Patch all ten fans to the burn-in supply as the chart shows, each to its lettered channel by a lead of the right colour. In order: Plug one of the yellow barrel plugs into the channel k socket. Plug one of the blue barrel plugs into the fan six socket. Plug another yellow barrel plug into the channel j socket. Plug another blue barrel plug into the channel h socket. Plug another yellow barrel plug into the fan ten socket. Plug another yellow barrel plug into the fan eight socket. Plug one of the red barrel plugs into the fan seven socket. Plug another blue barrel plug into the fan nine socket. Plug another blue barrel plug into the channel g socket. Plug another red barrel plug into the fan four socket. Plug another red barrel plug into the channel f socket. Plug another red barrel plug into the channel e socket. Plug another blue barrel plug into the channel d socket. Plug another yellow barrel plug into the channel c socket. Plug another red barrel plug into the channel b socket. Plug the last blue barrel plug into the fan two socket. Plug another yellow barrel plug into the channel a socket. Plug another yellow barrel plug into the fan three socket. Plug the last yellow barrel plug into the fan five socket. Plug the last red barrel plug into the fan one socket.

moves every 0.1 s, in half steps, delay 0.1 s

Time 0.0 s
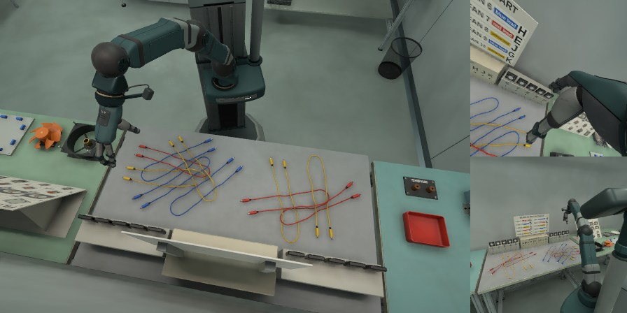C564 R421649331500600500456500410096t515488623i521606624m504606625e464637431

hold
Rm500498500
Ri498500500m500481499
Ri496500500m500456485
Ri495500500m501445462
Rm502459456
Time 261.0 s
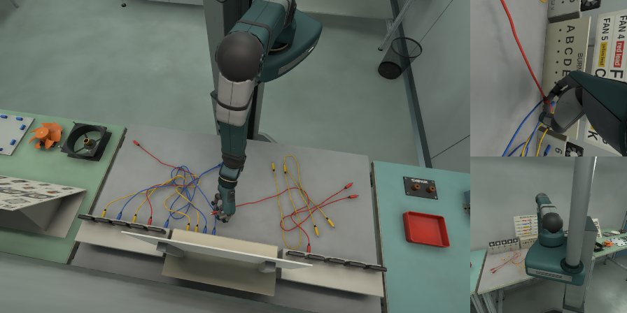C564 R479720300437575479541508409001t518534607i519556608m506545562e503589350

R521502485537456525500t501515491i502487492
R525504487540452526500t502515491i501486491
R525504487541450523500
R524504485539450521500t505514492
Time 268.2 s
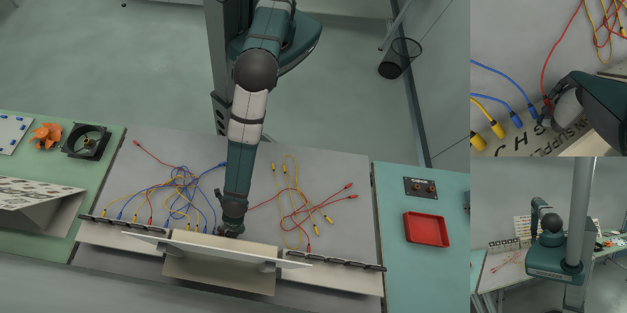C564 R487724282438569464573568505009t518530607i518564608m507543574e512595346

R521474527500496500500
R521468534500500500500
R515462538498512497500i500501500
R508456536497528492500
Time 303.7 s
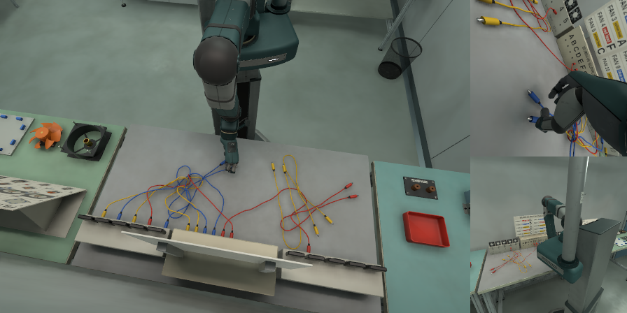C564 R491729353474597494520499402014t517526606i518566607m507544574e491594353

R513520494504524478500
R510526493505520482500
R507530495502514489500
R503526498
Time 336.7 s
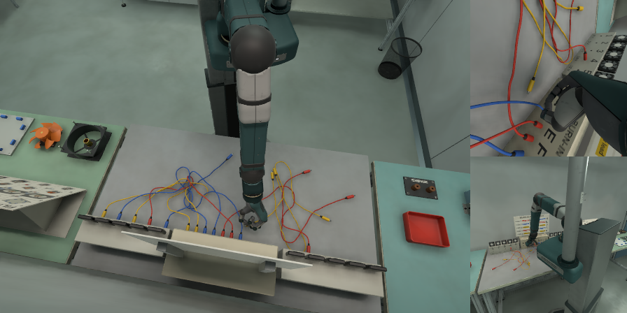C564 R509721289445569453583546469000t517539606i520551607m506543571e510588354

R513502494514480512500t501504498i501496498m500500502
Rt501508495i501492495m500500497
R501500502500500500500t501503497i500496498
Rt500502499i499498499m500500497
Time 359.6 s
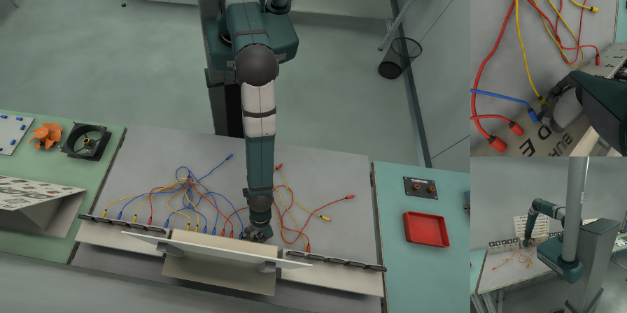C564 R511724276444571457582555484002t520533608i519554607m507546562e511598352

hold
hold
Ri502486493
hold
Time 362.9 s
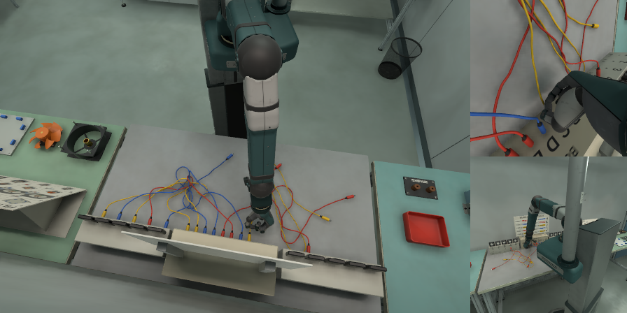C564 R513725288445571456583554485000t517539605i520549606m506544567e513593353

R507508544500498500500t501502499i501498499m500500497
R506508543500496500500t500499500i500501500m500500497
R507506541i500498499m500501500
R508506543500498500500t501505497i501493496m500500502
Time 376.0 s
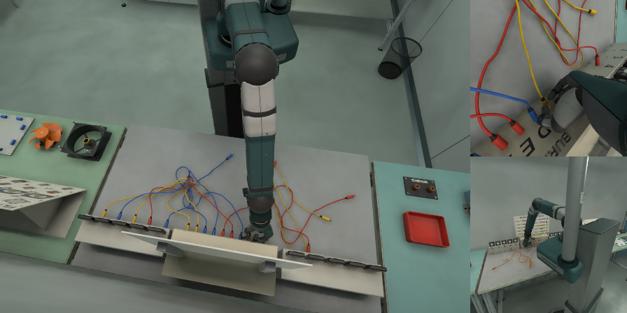C564 R512722279444573460582556487010t518530607i518564608m507544574e512595352

R519466538
R519464555499504496500i500501500
R520468574496512491500
R525480595493524483500
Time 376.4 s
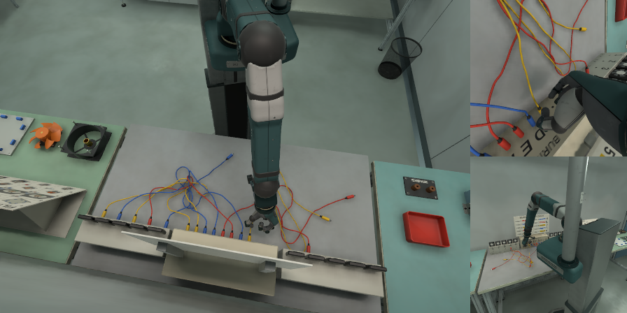C564 R517715291446574460583552483014t517526607i517567608m507544574e515583356

R528496610491532477500
R533508616492536474500
R533514616492536471500
R531518617494534470500
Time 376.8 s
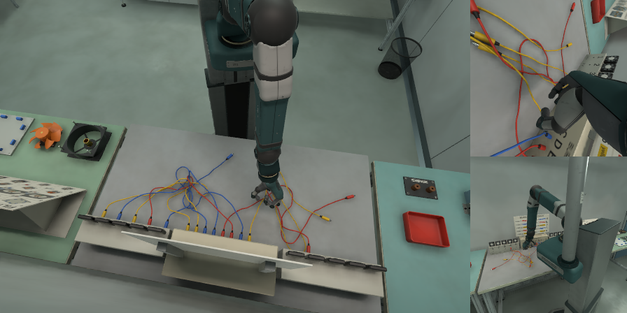C564 R524716316451581468584534459014t517526607i517567608m507544574e519576360

R530522616494532470500
R530526611495528469500
R528528605495524469500
R523526589496520473500
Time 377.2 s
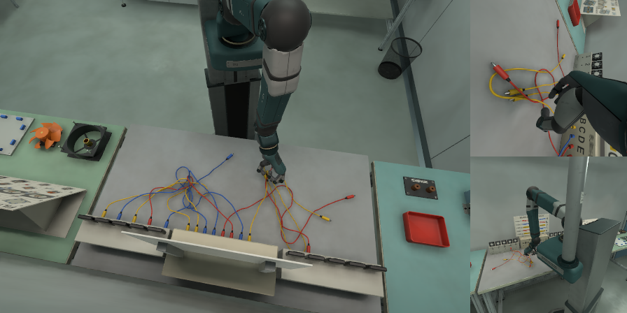C564 R530721340465590473579513440014t517526607i517567608m507544574e527581360

R518524571499514478500
R515522556500510483500
R512516541498508487500
R510512527499504491500
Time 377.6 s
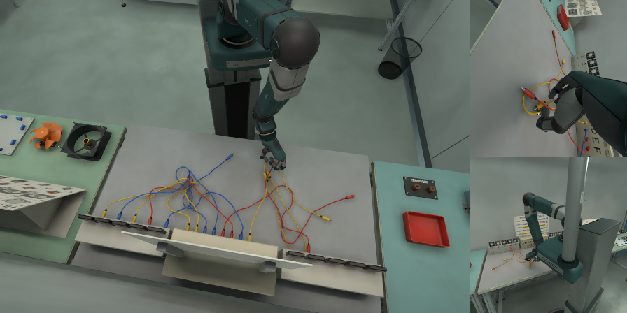C564 R534726353475594475574502433014t517526607i517567608m507544574e533590359

R506508515501502494500
R503504508
hold
R500500500500500500500
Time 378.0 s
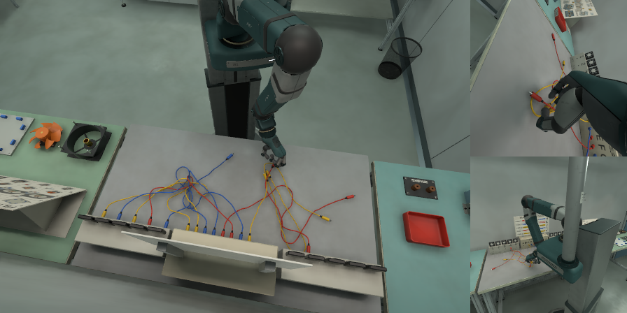C564 R535727355477594476573500432014t517526607i517567608m507544574e534592359

R500500500
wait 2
R507508495495492503500
R513518491492486506500
R516528488492486506500
R514534492492488506500
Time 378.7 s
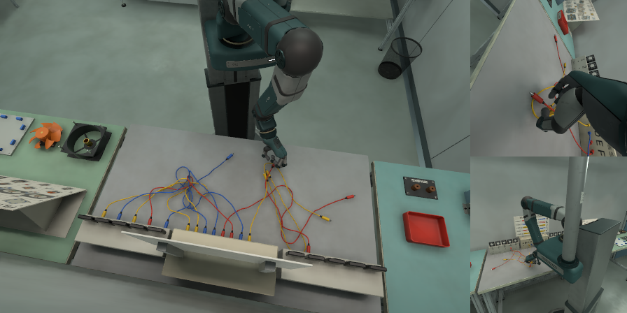C564 R536730353476593471577500437014t517526607i517567608m507544574e536597359

R508530497495492503500
R503520498
hold
R500502500
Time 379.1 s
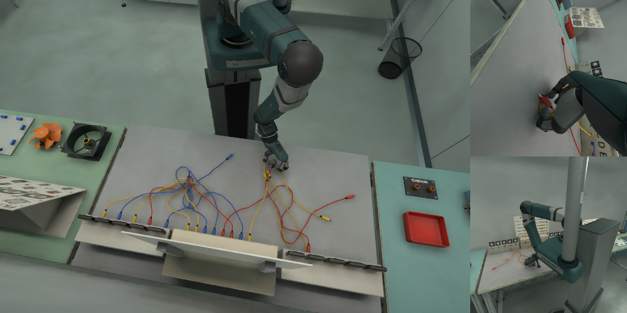C564 R538735352476591467580500440014t517526607i517567608m507544574e537602358

Rt501505500i501495500
hold
Ri501495500
Ri500495500
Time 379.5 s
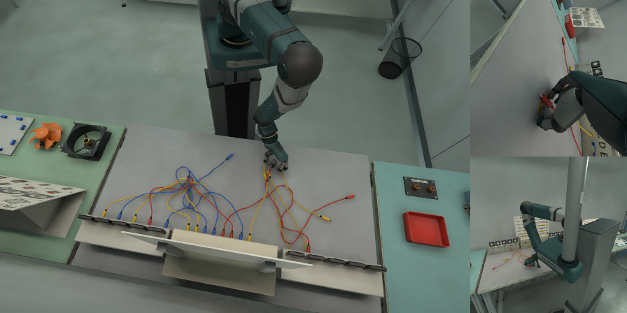C564 R538735352476591467580500440008t518530607i518563608m507544574e537602358

Rt500501500i500495500
Rt500502500i501495500
Rt500503500i501495500
Rt500504500i501495500
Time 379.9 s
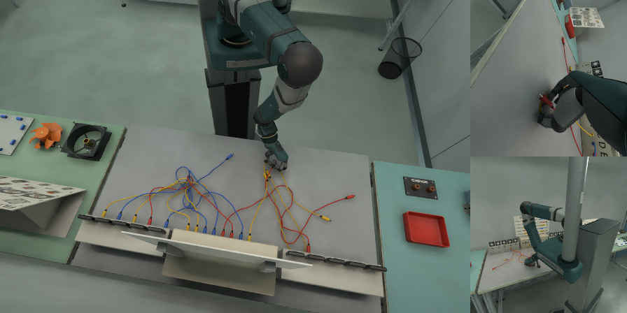C564 R538735352476591467580500440003t518532607i519558608m507544574e537602358

Rt500501499i500498499
Rt500504497i500495497m500500499
Rt501507496i501493496m500500497
hold
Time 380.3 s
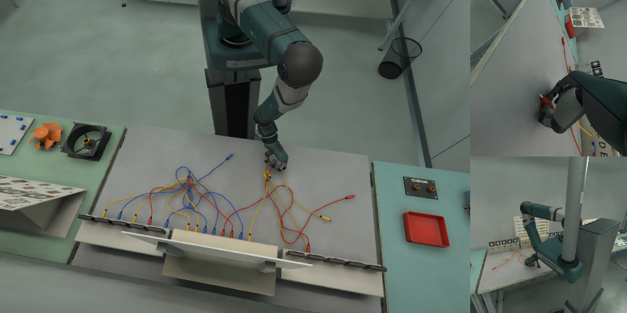C564 R538735352476591467580500440001t518533606i518556608m507544573e537602358

R500498500t501507497m500500497
R498484501i501493496m500500497
R491472501500502500500m500500497
R472476502500508500500m500500497
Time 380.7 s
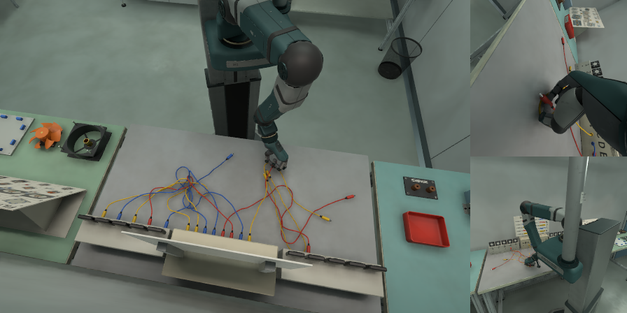C564 R538733352476591467580500440001t518534606i519556608m507544569e537599358

R452486505500514500500
R437496505500518500500m500500497
R433502506500520500500
R433504506500520500500m500500497
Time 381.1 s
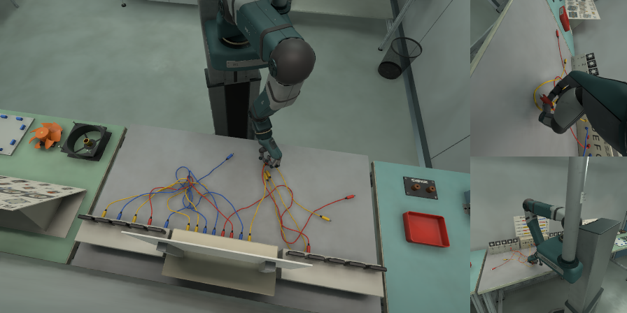C564 R527731354472591470573500432001t518534606i519556608m507544566e527599355

R436504506501520502500
R445504505501518502500
R453502503500514500500m500501499
R468502503498510501500
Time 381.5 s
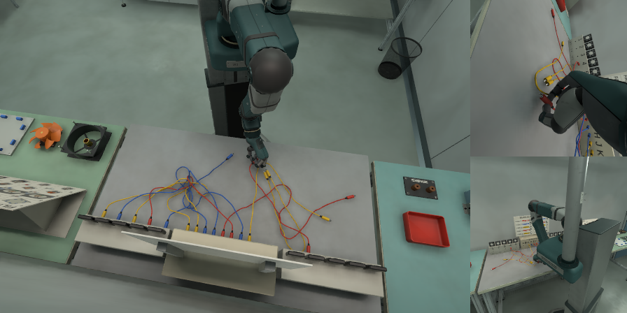C564 R516731355469591474564500423001t518534606i519556608m507544564e518601352

R480502502500506500500
R488500501500504500500
hold
hold
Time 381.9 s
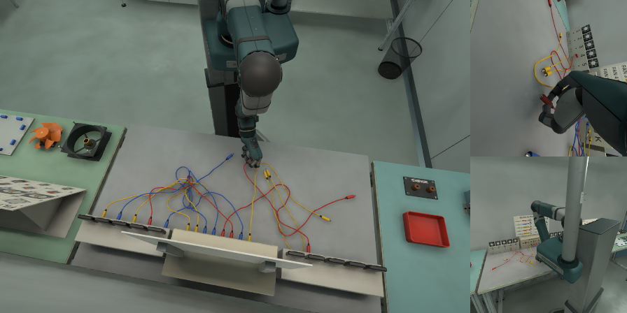C564 R511732355467591476560500420001t518534606i519556608m507545563e514602351

hold
hold
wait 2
R500512500t500505498i501494497
R497522500i501495497
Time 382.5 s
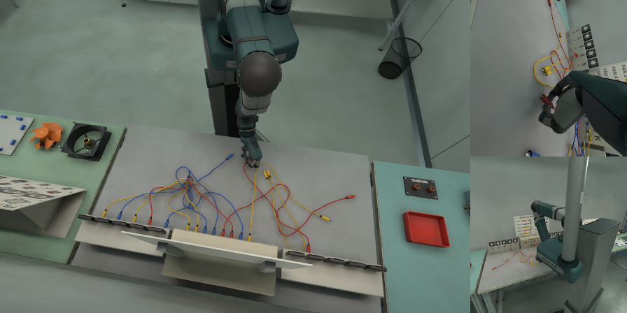C564 R511732355467591475559500420001t518534606i519556608m507545563e513602351

R499522498t500504498
R500516500502502499500i501495498
R501510502504506495500t501503498i501496498
R501504502505512489500m500500501
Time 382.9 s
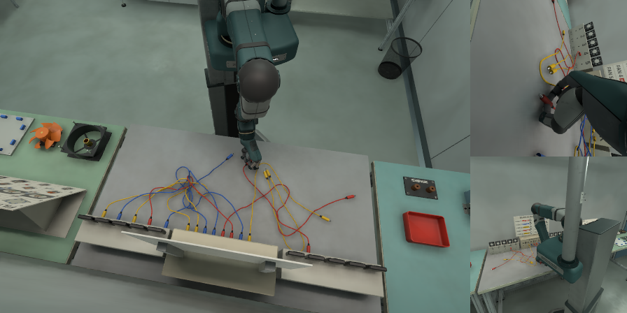C564 R511736356468592477558500418001t517534606i519556608m507545563e513606351

R502502503510522483500
R504502502514532475500m500499502
R505502504514538471500t500503499
R507502503514542468500
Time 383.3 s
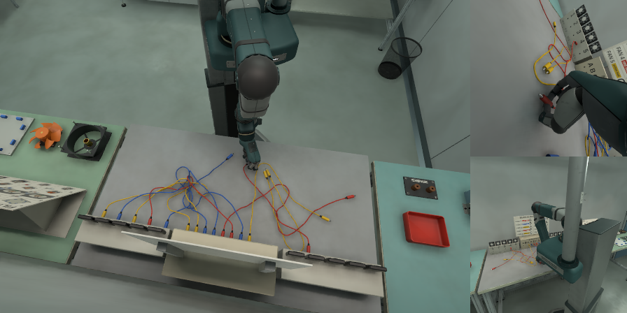C564 R512736356478597489542499409001t518534606i519556608m507544564e513604351

R507502503511546468500
R507502503507548465500m500500501
R508502504505546465500
R508502501500546466500
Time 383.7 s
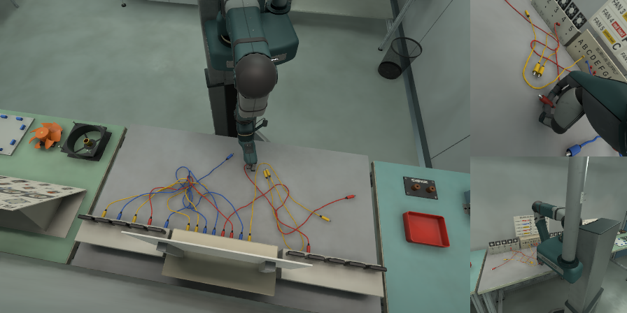C564 R515737358502600500509499400001t517534607i519556608m507544565e511603351

R508502501497544465500
R509502499495544465500
R509502499491542463500
R507502500488540462500
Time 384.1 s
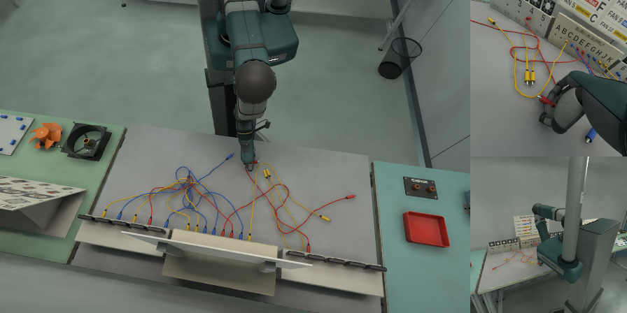C564 R518737357531595490472499404001t517534606i519556608m507544566e511610350

R506502501486534466500
R504502499486526470500
R504504499488520476500
R502504499490514483500
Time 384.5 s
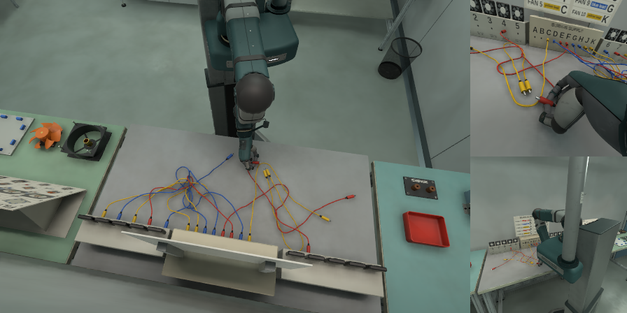C564 R520736357547584474452500412001t517534606i519556608m507544566e512619350

R502502499494510487500
R502502499497506492500
R500502500498502497500
hold
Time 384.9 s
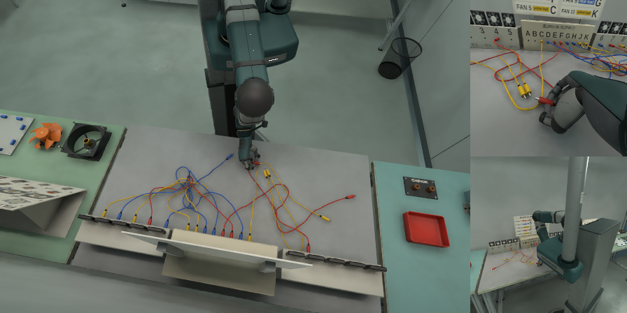C564 R520736356551580469447500415001t517534606i519556608m507544566e512622351

hold
hold
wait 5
Ri500497498m500500501
Rt501500500i500501499m500500504
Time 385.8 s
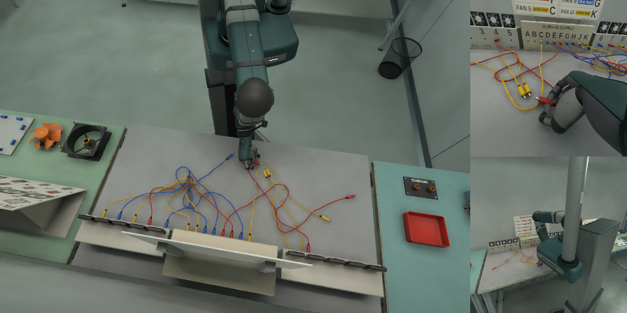C564 R520736356551580468447500415001t517534606i519556608m507544566e512622351

Rt500497501i499505499m499500506
Rt500496501i499507500m500498505
Ri499506500m500500503
Rt500496500m500500504
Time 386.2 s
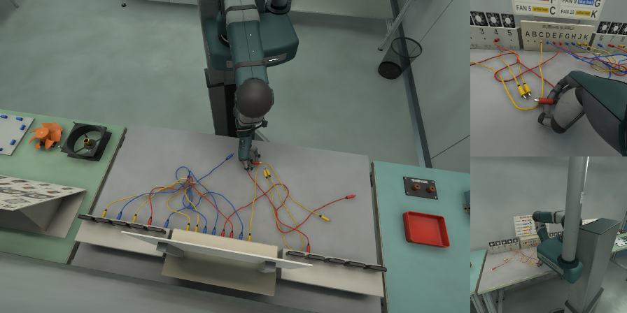C564 R520736356551580468447500415006t518532606i518563608m507543572e512622351

R503502498i500503500
R508502497500498500500m499501504
R509502496500496500500t500504500i500496500m500501501
Rm500500499
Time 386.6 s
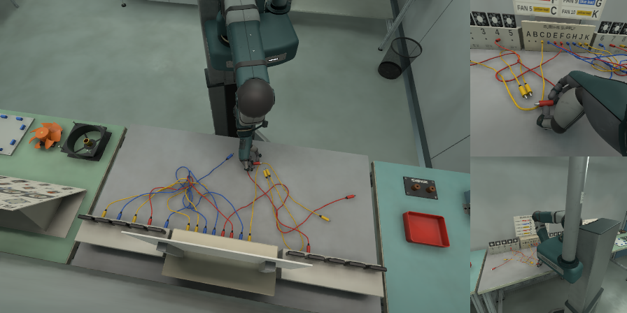C564 R521737356551580469448500415010t518529606i518565607m506543575e512622351

hold
Rt500503500i501496500
Rt500499500i500499500
Rt500501499i501497499m500500498
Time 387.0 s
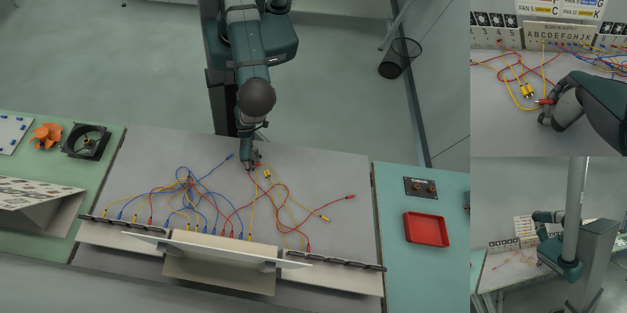C564 R521737356551580469449500414004t518533606i518560608m506543574e513622351

Rt500504498i501494498m500500497
Rt500505498m500500497
Rt500505498m500500497
Rt500505498i500495498m500500497
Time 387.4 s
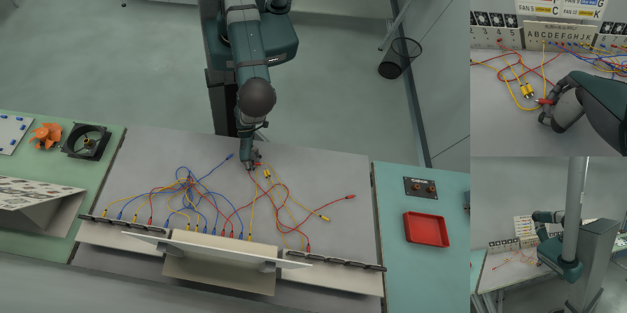C564 R522737356551580469449500414002t518534606i519558607m506543571e513622351

Rm500500497
Rt500505498m500500497
Ri501495498m500500497
hold
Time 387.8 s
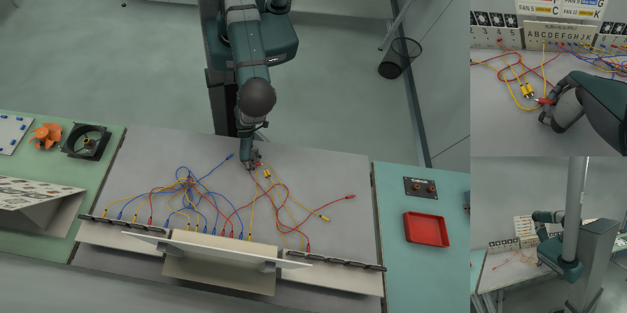C564 R522737356551580469449500414001t518534606i519558607m506543567e513622351

Rt500506498m500500497
hold
Rt500509496i501492496m500501498
Rt501514493i502488493
Rt502515492i503487493m500501499
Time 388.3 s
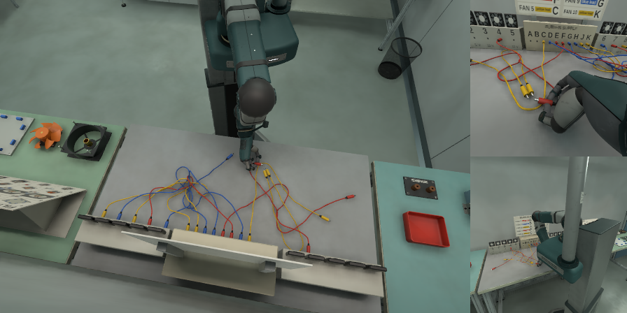C564 R522737356551580469449500414001t518535606i518557607m506544564e513622351

hold
R496496498500502500500t501514492i501487493
R490486493500504500500t501511494i502490495m500501499
R481478484500508500500t500507497i501494498
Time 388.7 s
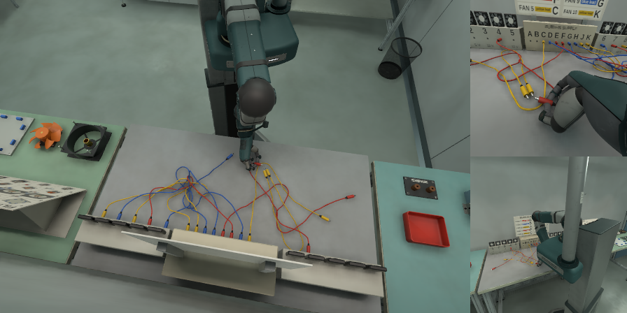C564 R521736356551580469448500414000t518536606i519557607m506545563e513621351

R473474475500510500500t500506497
R466474463500512500500
R461480449499514498500
R460484440499514498500
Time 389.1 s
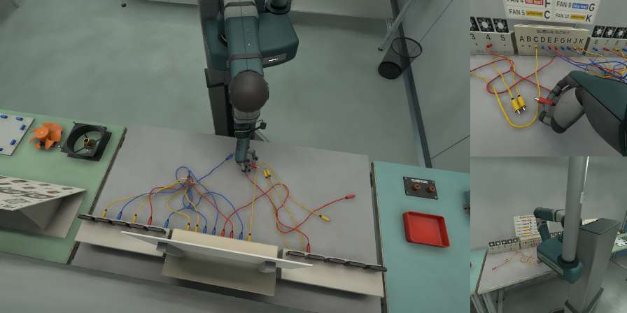C564 R515731349549580465441500419001t518535606i518557608m506546562e505612350

R464484432499512498500
R475482427499510498500
R488480420496506498500
R498478418499504496500t501508496i502492496
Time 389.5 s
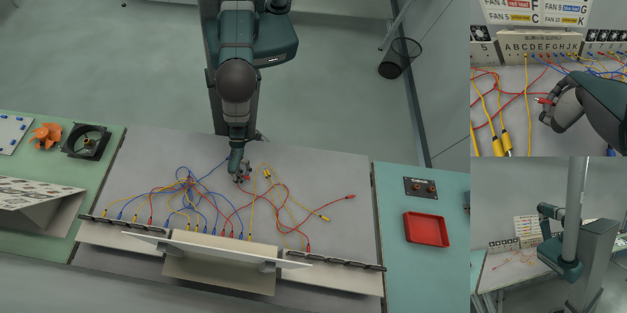C564 R509727333547579460435501424001t518535606i518557608m506546562e500603350

R508478418506508488500t500507497i501494497
R516478425514514478500t500508496i501492496
R527480437524522468500t500510495i501491495
R534482447531530464500t501511494i502490494
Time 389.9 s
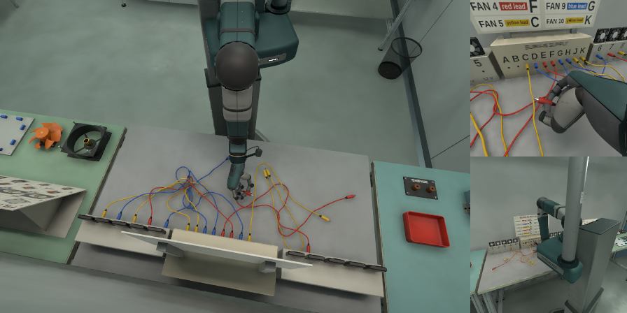C564 R511723318552576461431510428001t518535606i518557608m506546562e502595352

R539482451533534464500t501513493i502489493
R537484452536536467500t502514492i503487492
R540484452537540469500
R537488459538542473500t502514492
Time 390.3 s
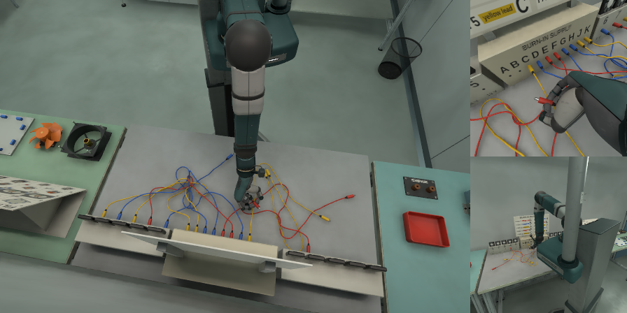C564 R521719306563569464423548458000t518536606i519557607m506546562e509583355

R535498470535544477500
R532506482536544482500
R531514492537546486500
R528516498532544490500
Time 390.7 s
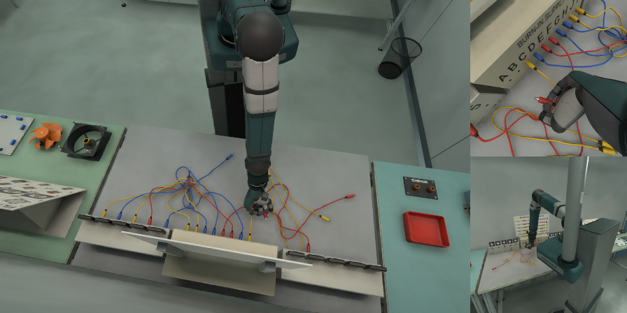C564 R528719300562568461426567500000t518536606i519556607m506546562e514583356

R523516494527538493500
R515518487520528498500
R505520477512516499500
R499520474504508499500
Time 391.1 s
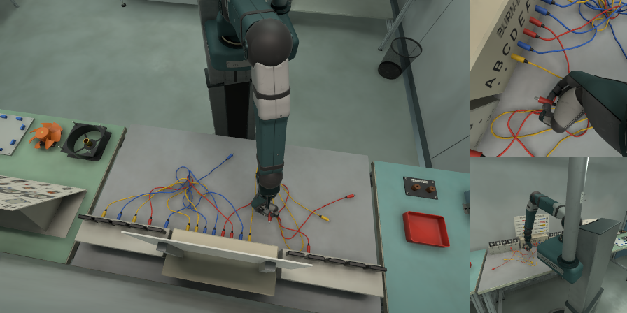C564 R533723298554573459433567530000t518536606i519556607m506546562e517589355

R498514480t501513493i502488493
R499508488t501512494i502490494
Rt500507497i500493497
Rt501506497i498494497
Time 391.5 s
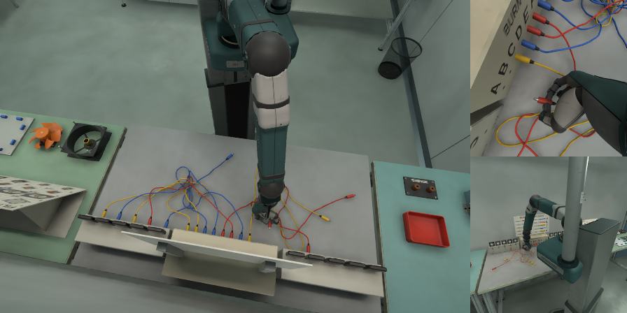C564 R532726294553574458433567533000t518536606i520557607m506546562e517592354

hold
Ri501494497
hold
hold
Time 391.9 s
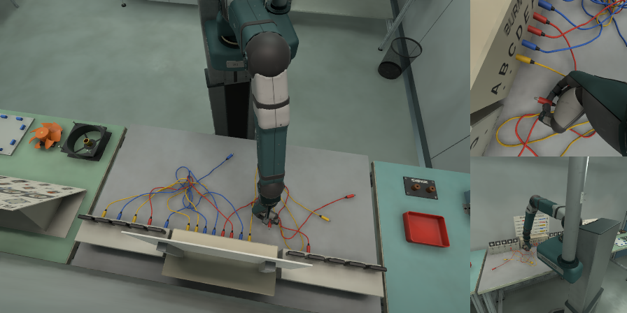C564 R532726294554574458433567533001t519535606i519557608m506546562e517592354

R497500485494504499500
R494500470488508496500
R492502461482510495500
R492502457481510494500
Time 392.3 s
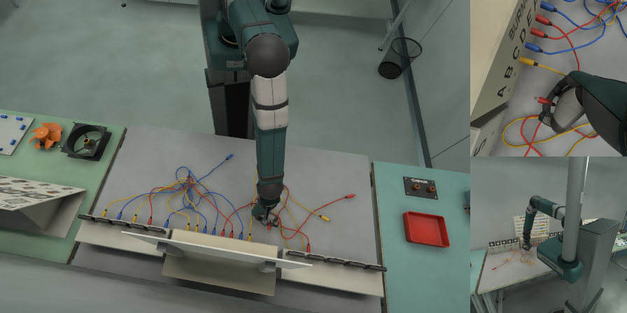C564 R531726289553570452436570531001t519535606i519557608m506546562e516594353

R494500460485508496500
R494500467488506496500
R494500475
R496500481
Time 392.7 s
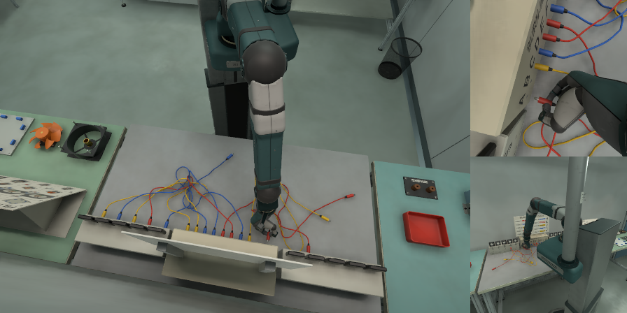C564 R530726281552563443439574527001t519535606i519557608m506546562e515597352

R497500485
R495500486
R496498488
R498498487t500508496
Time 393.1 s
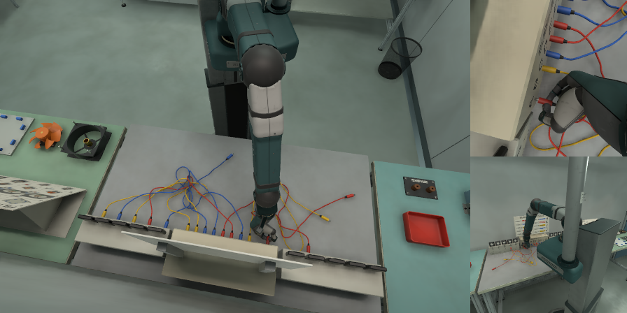C564 R530726278552563442439575527001t518535606i519557608m506546562e515599352

R497498490t501509495i501492496
R498498494500500500500t502511495i502491495
Rt503512494i502489494
Rt503513493i502488493
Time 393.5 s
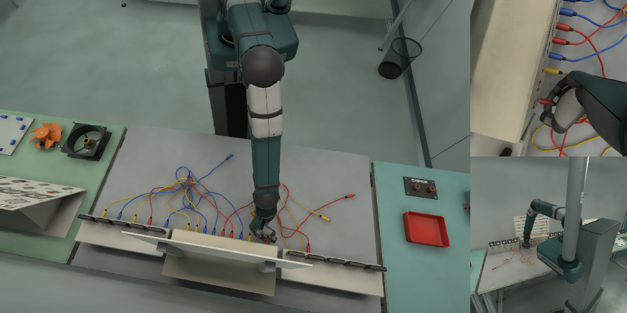C564 R529725277552563442439575527000t516536606i519557607m506546562e514599352

Rt504514492i503487492
hold
Rt503514493
hold
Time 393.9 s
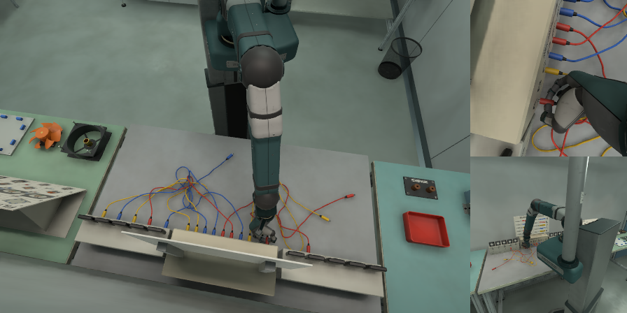C564 R529725277552563442439575527000t516536605i519556607m506546562e514599352

hold
R500500497
hold
hold
R502500499
